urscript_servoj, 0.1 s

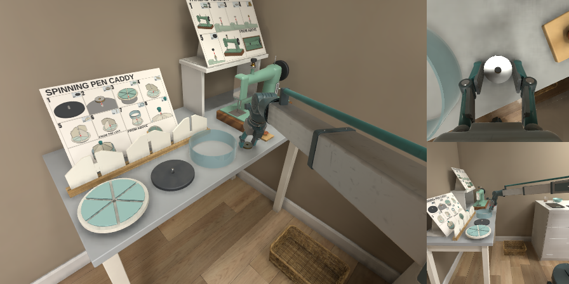R joints 33 80 213 213 2 -60 -7, 858 -507 19, 32 -16 -94, -45 -89 0, 43. Torso joints 649. Base. Camera 402 121 541, 60 -57 -56, -68 -73 2
servoj([0.5691, 1.4042, 0.213, 0.213, 0.0429, -1.0444, -0.1201])
rq_move(141)
set_torso([0.649])
set_base([0.000, 0.000, 0.0000])

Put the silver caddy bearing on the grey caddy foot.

rq_move(168)
